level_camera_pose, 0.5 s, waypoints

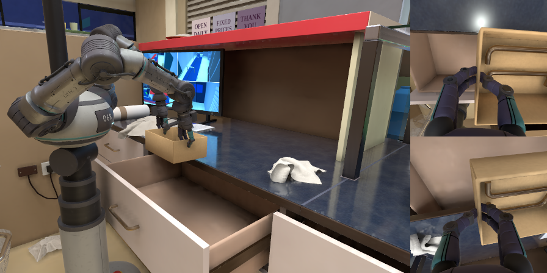R -50 223 780, 10 96 25, -63 -13 77, 0, tips 0 -5 96, 8 4 96, -8 4 96. L -147 223 940, 10 99 2, 60 -5 -80, 0, tips 0 3 95, 8 -6 97, -8 -5 96. Camera 1113, 0 25 97, 100 -2 0
R488556445510596525437487577000t500500500i500500500m500500500 L463556485510599502560495420000t500500500i500500500m500500500

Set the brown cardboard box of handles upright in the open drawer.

R484561439508596525433486573000t500522484i500485491m500484490 L458561478510599502563495423000t500481486i500518489m500518490
